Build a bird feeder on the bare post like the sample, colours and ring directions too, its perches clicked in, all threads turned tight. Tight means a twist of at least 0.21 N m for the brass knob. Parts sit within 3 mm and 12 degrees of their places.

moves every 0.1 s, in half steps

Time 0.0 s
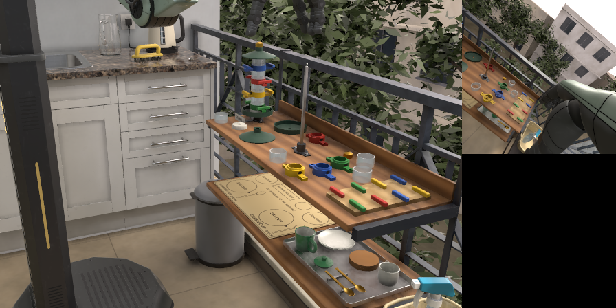C521 R526528509500600500589500546115t519487648i527625649m505626650r484626645e456520543

hold
R500508508
R504522521
R506536538502500500500
R507548555504500501500
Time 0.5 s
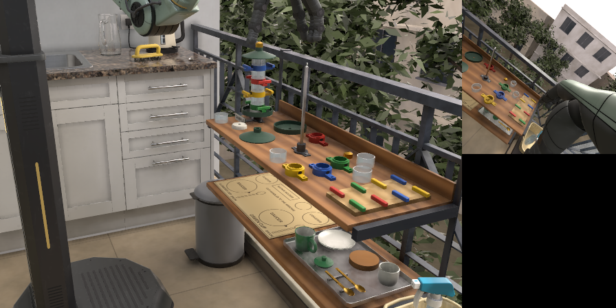C521 R527534515500600501589500546115t519487648i527625649m505626650r484626645e455525546

R506558567503498503500
R505564573503498503500
R504566579505500503500
R501568580505500503500
R501568580505498503500
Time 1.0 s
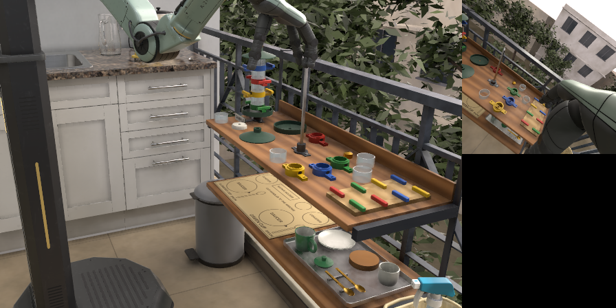C521 R528552536497600504589500547115t519487648i527625649m505626650r484626645e453543560

R502566578505498503500
R502566578506498501500
R501566580506498501500
R501566580505498503500
R501566580505498503500
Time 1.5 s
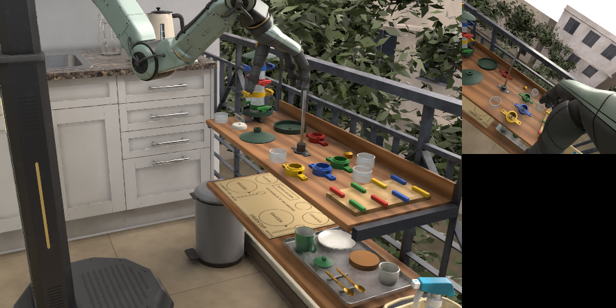C521 R528570558495599509588500548115t519487648i527625649m505626650r484626645e448557575

R501566580
R502566578504498501500
R502566578505498503500
R502564578505500503500
R501558570506500501500
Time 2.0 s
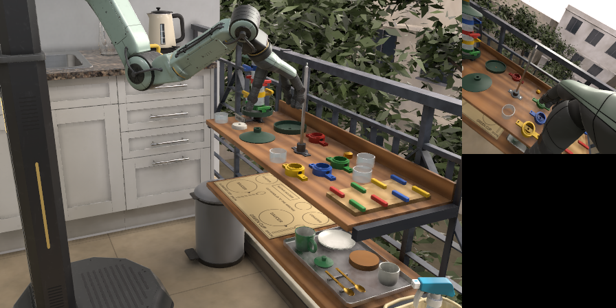C521 R529589580492599513587501549115t519487648i527625649m505626650r484626645e441568589

R500550559504498501500
R500538547
R501526533502500500500
R498516518
hold
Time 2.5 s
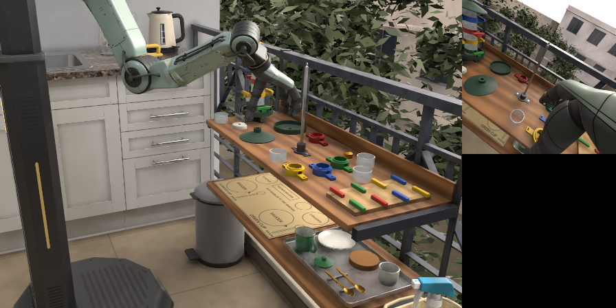C521 R528597590491599515587500550115t519487648i527625649m505626650r484626645e437571595

hold
R500500500
R500500502
R498500502500498500500 B502500498
R494500501 B504500495
R492500500 B506500492
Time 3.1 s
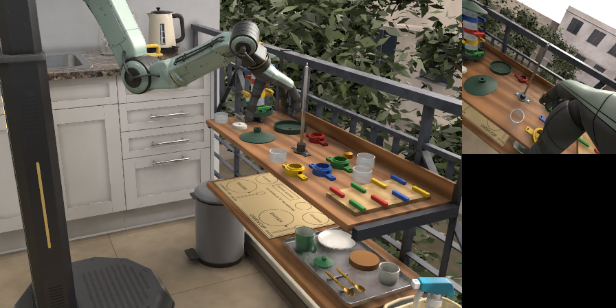C521 R528597589491599515587500550115t519487648i527625649m505626650r484626645e437572595

R487500501 B507500491
R485500505500498500500 B509500489
R482500508500496500500 B510500487
R481500512500496500500 B511500485
R481500514502494500500 B513500484
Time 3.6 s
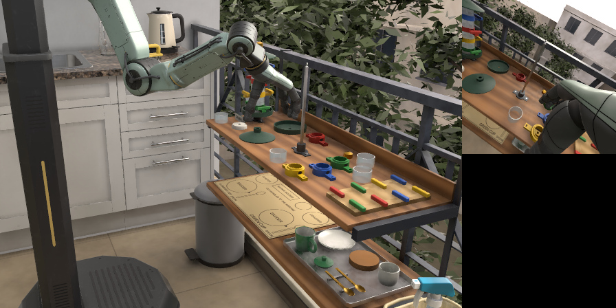C521 R528597586492599515588500548115t519487648i527625649m505626650r484626645e438573596

R478500516502494500500 B514500482
R478500518500494500500 B515500481
R475500519500494500500 B515500481
R475500523500494502500 B516500480
R477500524500492502500 B516500480
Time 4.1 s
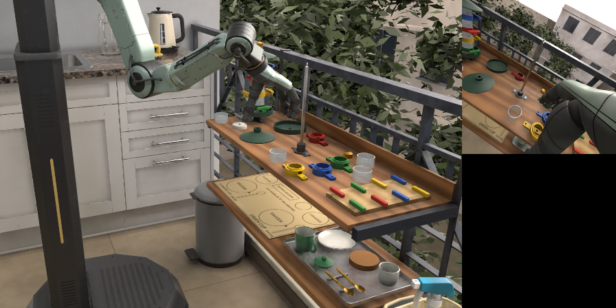C521 R527596585492599515589500546115t519487648i527625649m505626650r484626645e440576599

R477502524500492500500 B516500480
R476502526502492500500 B515500480
R476500526502492500500 B515500480
R478498524500492500500 B515500481
R480500524500494500500 B514500482
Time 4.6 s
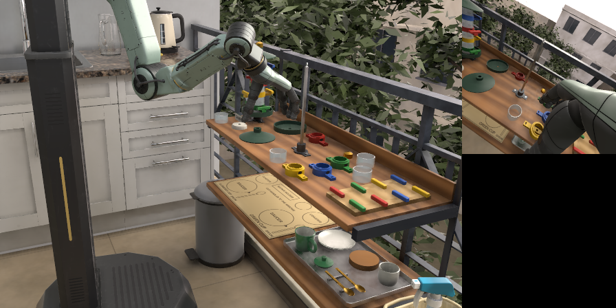C521 R527596584493599515588499547115t519487648i527625649m505626650r484626645e443578601

R482500525500494502500 B513500483
R482500525500492502500 B512500485
R485500523500494500500 B511500487
R487500522502494500500 B509500489
R490500518502494500500 B508500490
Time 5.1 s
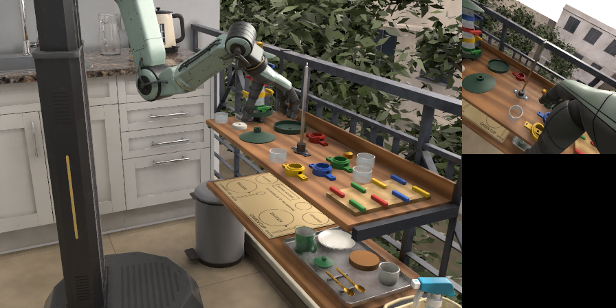C521 R527597585492599515588500547115t519487648i527625649m505626650r484626645e445579604

R495500515500496500500 B506500493
R497500514500496500500 B504500495
R499498514
R500498510500498500500
R500500508500498500500
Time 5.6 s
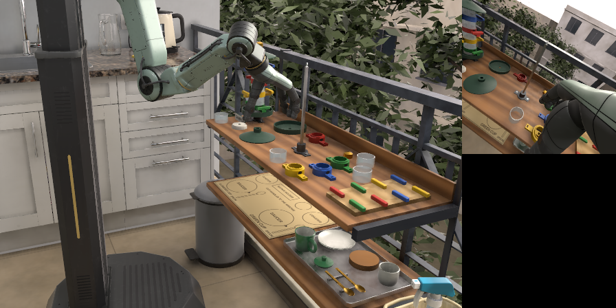C521 R527597587492599515587500549115t519487648i527625649m505626650r484626645e446579605

R501500506
hold
hold
hold
hold
Rt500497499i500504498m500501499
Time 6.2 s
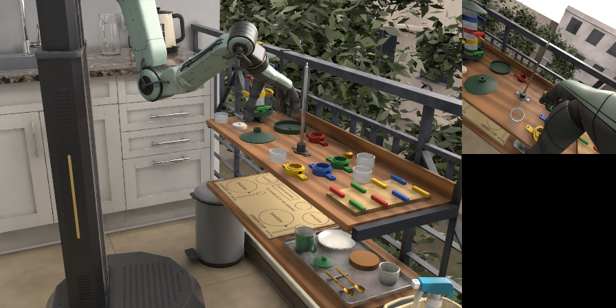C521 R527597588492599515587500549115t519487648i527625649m505626650r484626645e446580605

Rt500488495i500514493m500509495r500505498
Rt500478488i500522487m500519488r500515491
Rt498475483i500526481m500521484r500524483
Rt499481484i500519482m500520483r500523481
Rt501491490m500513488r500514487
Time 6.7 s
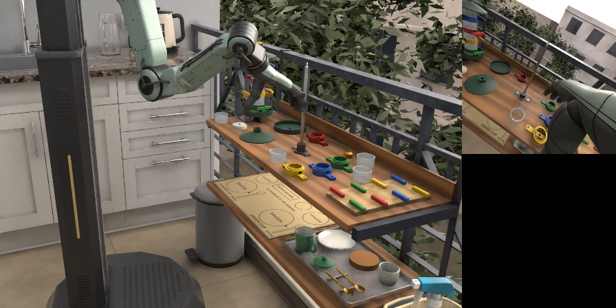C521 R527597588492599515587500549115t518458629i527653629m505651631r484652627e446580605

Rt501496495r500507493
Ri500501498r500503497
R500500502t500501500i500498502m500499501r500499501
R499500516500496500500t500505503i500494506m500495505r500495505
R499502535498492500500t500507507i500491508m500492508r500491508
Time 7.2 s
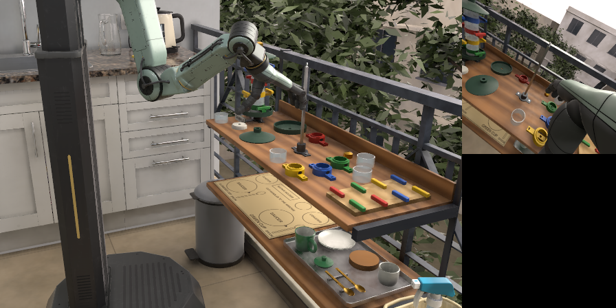C521 R527597590491599515586500551115t519459628i527651630m505652630r484652626e446580606

R498506555498486500500t500510509i500489509m500490509r500490509
R499506571500482498500t500512509i500489509m500489509r500489509
R500506584500478498500t500511508i500495504r500495504
R500510594498476498500i500495504m500495504r500495504
R503510601498476498500t500502502i500499501m500501500r500497503
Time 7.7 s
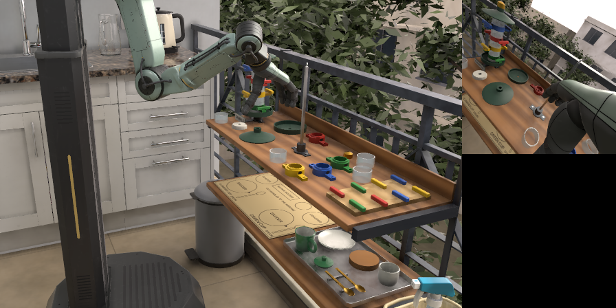C521 R527599613490599511575500567115t519475641i527639640m505640641r484640637e443581612

R507508602500476498500t500498498i500494503m500498500
R511508601500474498500t500492495i500498501m500498502
R513508599501476496500t500497497
R518506598503476497500t500503502
R520506598502476498500t500508503i500497501m500499499
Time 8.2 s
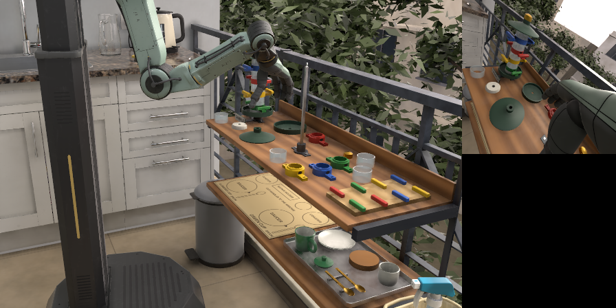C521 R530601640489599508557500582115t519473639i527637642m505638643r484639638e445581617

R524506599500478498500t500500499i500501500m500499500
R526508598501478496500t500501500i500501500
R530512597503476497500t500506503i500498501m500498501
R535514595504476499500t500499500i501500500m500501500
R538518592504474501500t500499500i500501500m500501500
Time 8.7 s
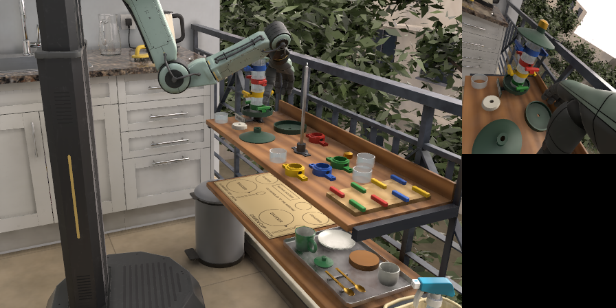C521 R538604667489599505536499593115t520476641i527636642m505637643r484639638e456578623

R543524587504472501500i500502499m500501500
R545532575504474501500
R546536561504476501500
R544538542503478503500
R540540525503480503500
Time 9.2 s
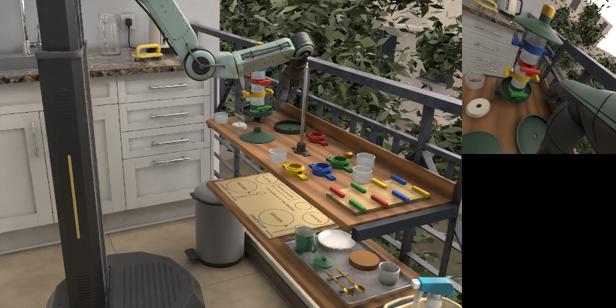C521 R549614684484599504512498599115t519475640i527637642m505638643r484639638e475569632

R538542512502482502500
R535540501502484502500
R532538493502486502500
R527536487501488504500
R523528487502492502500
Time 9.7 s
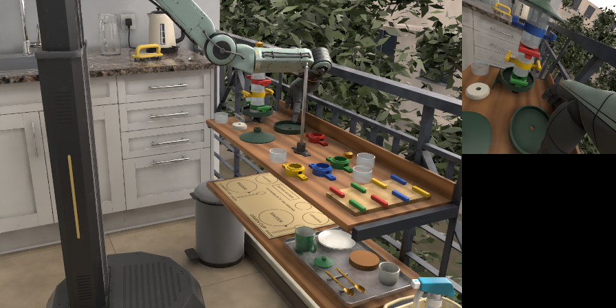C521 R557625683479598502498497600115t519475640i527637642m505638643r484639638e491558634

R517520489500494500500
R508510493500498500500
hold
hold
hold
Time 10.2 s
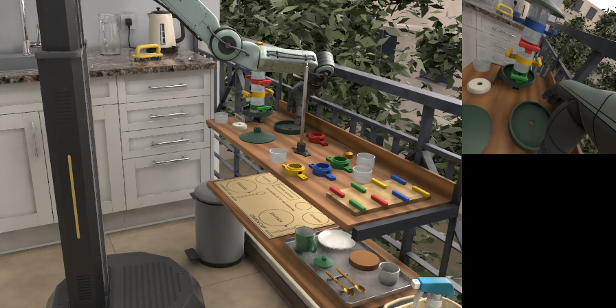C521 R559627682479598502497497600115t519475640i527637642m505638643r484639638e495554634

R499510512
R499520524
R498526530
R498528530
R500528520
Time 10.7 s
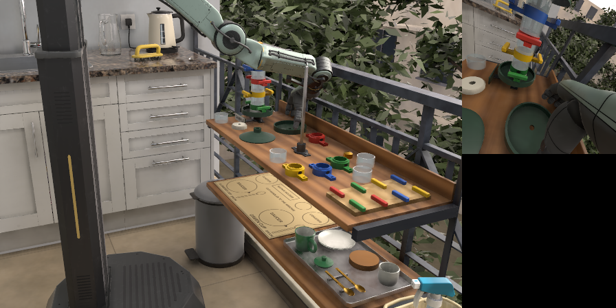C521 R558633689479598502497497600115t519475640i527637642m505638643r484639638e498550638

R500528508500500498500
R502526502
R500520500
R500510500
R500504500
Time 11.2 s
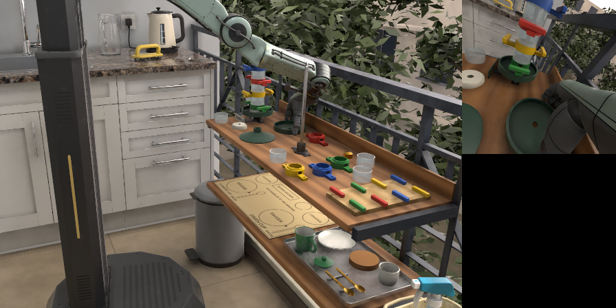C521 R558639689479598502497497600115t519475640i527637642m505638643r484639638e502545639

hold
hold
Rt500502501i500498501m500498501r500497502
Rt500505503i500495503m500495503r500494504
Rm500495503r500494504
Ri500496503m500495503r500494503
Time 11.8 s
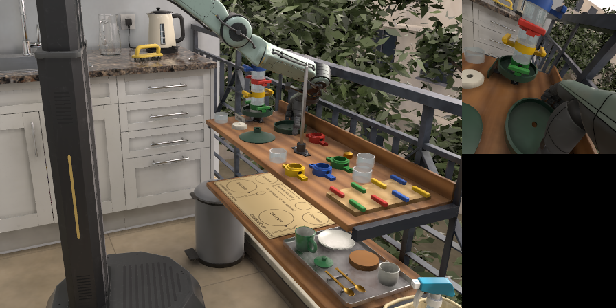C521 R558638689479598502497497600115t519478643i527633644m505634645r484634642e502544639

Rt500502501i500496503m500495503r500493503
Rt500502502i500496503m500496503r500494503
Rt500503502i500494503m500495503r500495502
Rt500505502i500493503m500494502r500495501
Rt500506503i500497502m500493502r500495500
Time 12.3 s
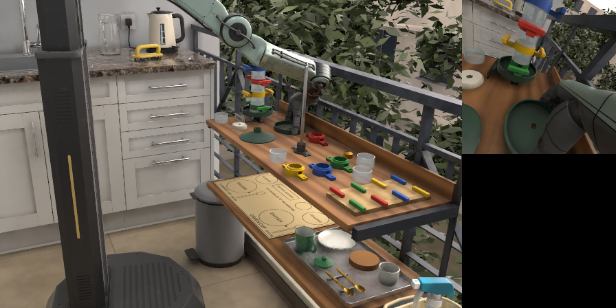C521 R558638690480598503497496600115t519483645i527627648m505629649r484625645e502545639

Rt500502501i500499500r500495500
Rt500499500m500494501r500495500
Rm500495500r500495500
Ri500501500m500495500r500495500
Rm500494500r500495500
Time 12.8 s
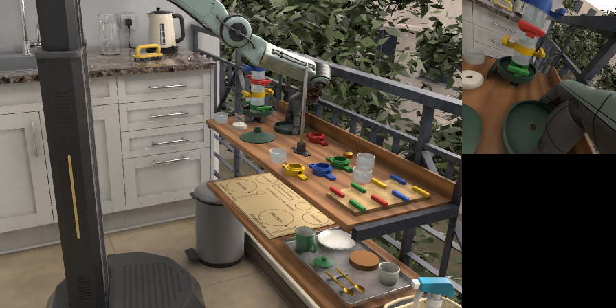C521 R558638690480598503497496600115t519480645i527625649m505623649r484617645e502545639

Rm500494500r500495500
Rm500494500r500494500
Rt500511503i500496501m500498501r500503500
Rt500522506i500490503m500495501
Rt500532506i500485504m500491501
Rt500534506i499483504m500490501
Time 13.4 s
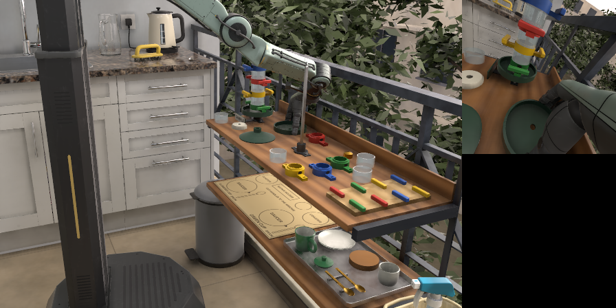C521 R559638689480598503497496600115t519484646i528625649m506621649r484618645e502545639

hold
Rt501531506m500489501
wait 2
R498490500
R498472500
R498460498498504500500
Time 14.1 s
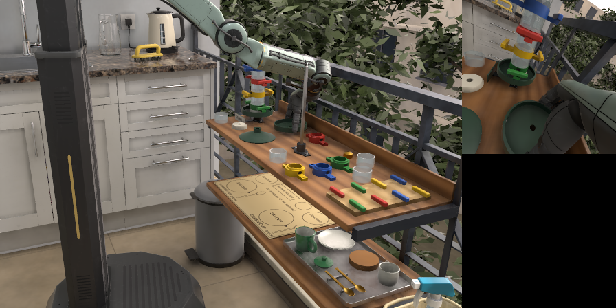C521 R559634689480598502497497600115t519483646i527623650m505620650r484618645e499549639

R495456493500508500500
R491456492500510502500
R494454490500512502500
R495450487500518502500
R491446484500522502500
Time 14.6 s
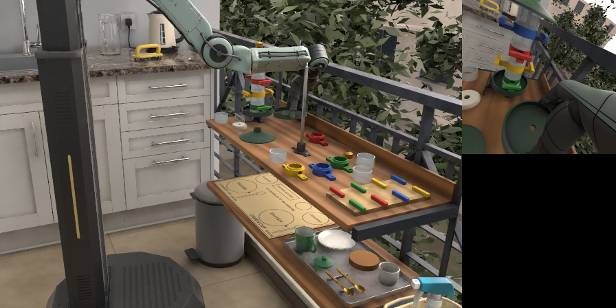C521 R557620687480598505511497599115t519483646i527623650m505620650r484618645e488560635

R492442482502524502500
R493432476502528502500
R494424472500532502500
R496420471500536502500
R501418467501538504500
